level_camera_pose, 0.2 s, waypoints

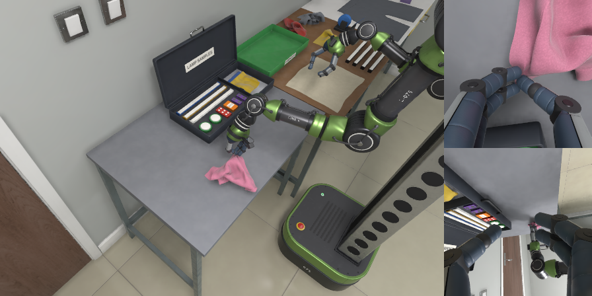R 451 738 1066, -53 74 -40, 60 0 -80, 41, tips 0 -29 146, 12 28 146, -12 28 147. L 109 899 725, 6 100 4, -86 8 -50, 0, tips 0 7 145, 12 -4 147, -12 -4 147. Base. Camera 1761, 4 77 63, 100 -5 0
R613684516447574460560500420041t500500500i500500500m500500500 L527725431506600504414508450000t500500500i500500500m500500500 B500500500

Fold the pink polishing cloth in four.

Lt500488494i500510495m500510495
